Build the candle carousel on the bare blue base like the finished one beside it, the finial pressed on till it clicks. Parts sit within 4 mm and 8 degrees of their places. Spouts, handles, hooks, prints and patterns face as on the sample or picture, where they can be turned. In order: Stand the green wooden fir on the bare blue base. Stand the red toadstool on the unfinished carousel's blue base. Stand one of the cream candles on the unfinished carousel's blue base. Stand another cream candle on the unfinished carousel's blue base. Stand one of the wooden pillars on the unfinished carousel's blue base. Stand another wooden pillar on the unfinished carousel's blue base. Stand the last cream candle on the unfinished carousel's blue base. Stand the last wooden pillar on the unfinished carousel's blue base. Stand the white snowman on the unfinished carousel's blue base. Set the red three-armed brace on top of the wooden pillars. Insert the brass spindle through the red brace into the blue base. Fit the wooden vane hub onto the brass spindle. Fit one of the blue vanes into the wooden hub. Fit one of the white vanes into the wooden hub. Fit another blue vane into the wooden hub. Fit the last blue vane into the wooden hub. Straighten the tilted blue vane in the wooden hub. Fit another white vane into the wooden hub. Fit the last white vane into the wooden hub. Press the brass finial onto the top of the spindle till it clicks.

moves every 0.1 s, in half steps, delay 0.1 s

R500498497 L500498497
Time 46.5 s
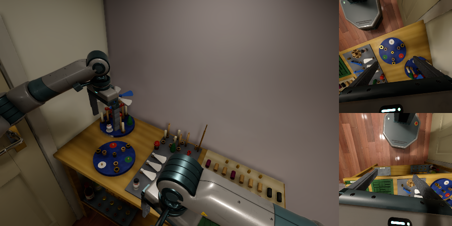C540 R516645294500600500420500560128e589586252 L449642394500600500420500560128e379609360

L512494498497498500500
L527490501494498499500e536488512
L549482504490494500500e556476519
L567476510487492500500e573462523
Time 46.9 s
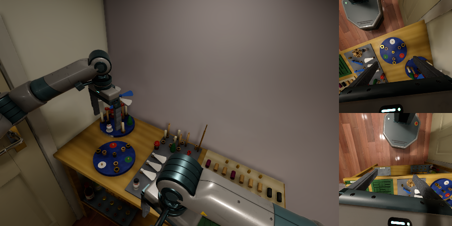C540 R516645294500600500420500560128e589586252 L451642395500600498420501560128e380608360

L580464513486490501500e590452525
L588452514484488503500e605438525
L592438516487484503500e611422523
L593426517488482504500e616412517
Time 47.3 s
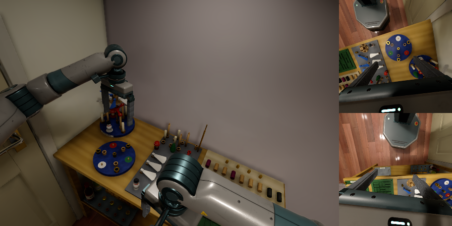C540 R516645294500600500420500560128e589586252 L463637397499599489417506555128e392602364

L588416519493480503500e610402512
L580406520495478504500e604398501
L570398520500476503500e597394496
L562396519501476502500e592400490
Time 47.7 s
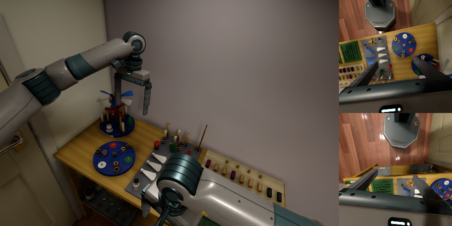C540 R516645294500600500420500560128e589586252 L477624401498599484411506545128e409587366

L549400517504478502500e581408486
L540410514506480501500e566422483
L526432510506486501500e550440485
L515458503
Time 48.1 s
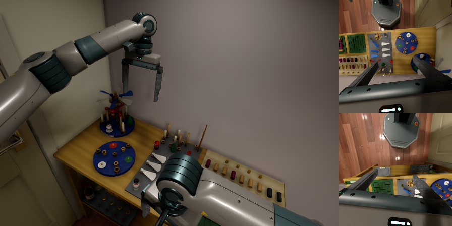C540 R516645294500600500420500560128e589586252 L485610404499599485406505534128e421572364

hold
hold
hold
hold
hold
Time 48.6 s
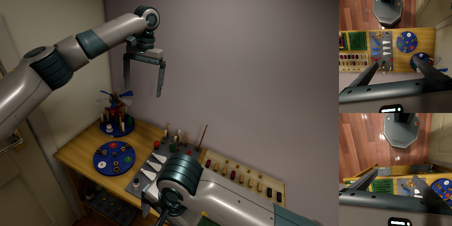C540 R516645294500600500420500560128e589586252 L486606404499599486405504532128e424568363

hold
hold
L499496493
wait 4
L511484491504502499500e509484495
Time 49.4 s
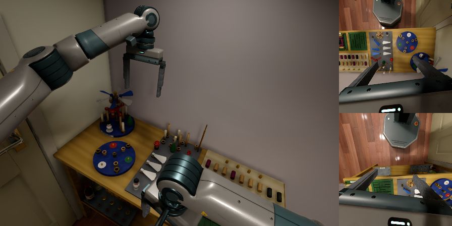C540 R516645294500600500420500560128e589586252 L486606404499599486405504532128e423568363

L521472488509506498500e508468491
L535456482515510496500e508454488
L539448479518514493500e508446488
L547438472521516494500e506438482
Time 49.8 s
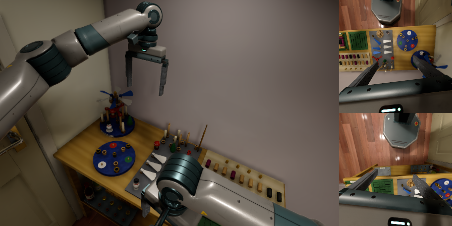C540 R516645294500600500420500560128e589586252 L490602403500600491407504535128e423564363

L550434470522518492500e508438481
L555428466525520493500e512442480
L558422461527522491500
L560416454528522490500
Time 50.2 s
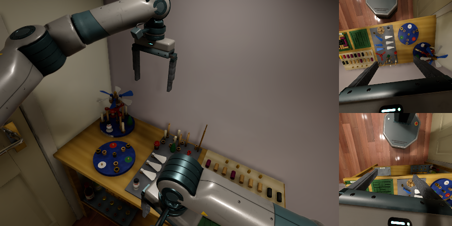C540 R516645294500600500420500560128e589586252 L497592399504600503411502545128e423554360

L563412447530524489500
L563408441532526489500
L563406434534526488500
L563404429534528488500
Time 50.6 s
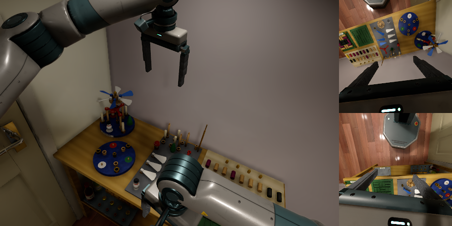C540 R516645294500600500420500560128e589586252 L507578391511598518417498556128e424547357

L561404423534528488500e511448473
L557406415537530488500
L555406409537530488500
L552410402537530488500
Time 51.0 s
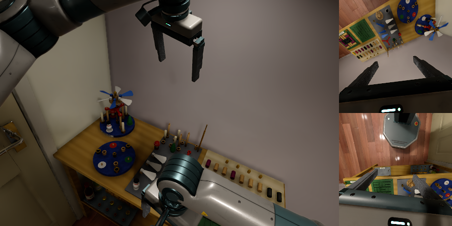C540 R516645294500600500420500560128e589586252 L517564379521592535427491567128e425538353

L551412397537530488500
L545416394537532491500
L543422391537532491500e510452468
L538426387537532491500
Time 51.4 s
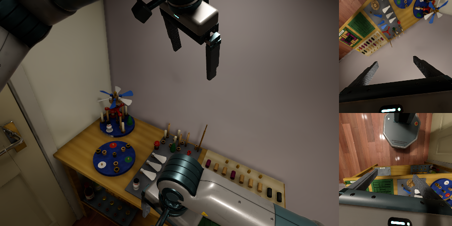C540 R516645294500600500420500560128e589586252 L525550364533582548438480576128e427531349

L531432385535530490500
L526440386534530491500
L524446386533530494500
L518454388532530495500
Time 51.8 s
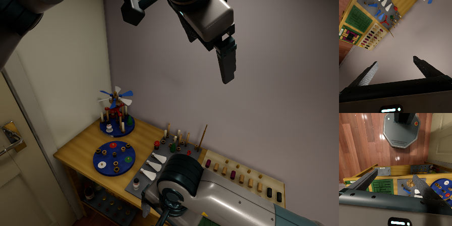C540 R516645293500600500420500560128e589586252 L530540346545569556450468580128e428523343

L515460391532528495500
L510468394530528496500e505468471
L505472398527526496500
L503478405526524497500
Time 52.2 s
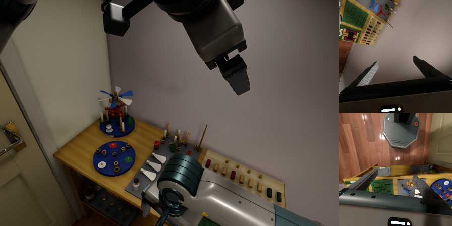C540 R516645293500600500420500560128e589586252 L533534330556558560461455580128e429517338

L501482412524524498500
L499488419522522498500
L498490427520520499500
L497494436517516499500
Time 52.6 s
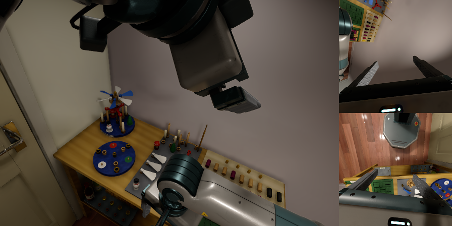C540 R516645293500600500420500560128e589586252 L533531316564549559470445578128e430513334

L496496444514514499500
L497498461510510500500
L497498477
hold
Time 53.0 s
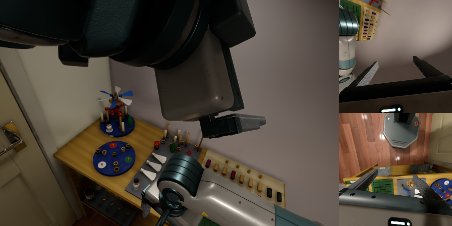C540 R516645293500600500420500560128e589586252 L533531308568544558476439575128e431511332

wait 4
L497498500
hold
hold
B502503500
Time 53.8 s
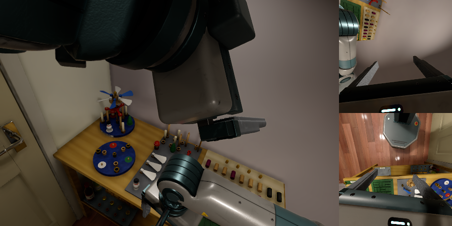C540 R516645293500600500420500560128e589586252 L533531308569544558476439575128e431511331

B507512500
B514524500
B521535500
B526544500
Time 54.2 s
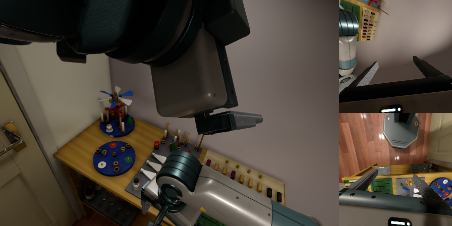C540 R515645297500600501420499560128e586586257 L532531311568544558476438575128e428511337

B529550501
B530552501
B529550500
B526545500
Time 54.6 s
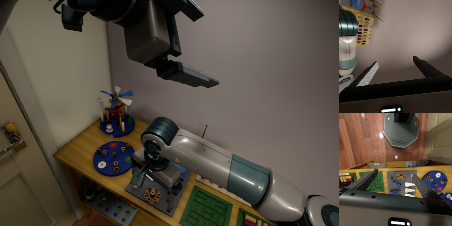C540 R504645322500600500420500560128e577586280 L521531337568544558476439575128e419511359

B522537500
B516526500
L502498490 B508514500
hold
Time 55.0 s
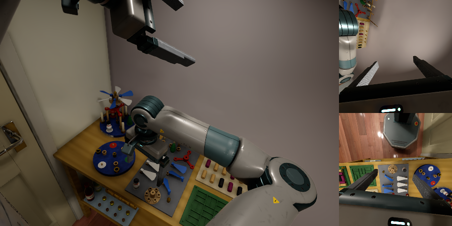C540 R496645340500600499420501560128e570586297 L513531355569544558476439575128e412510376

hold
hold
hold
hold
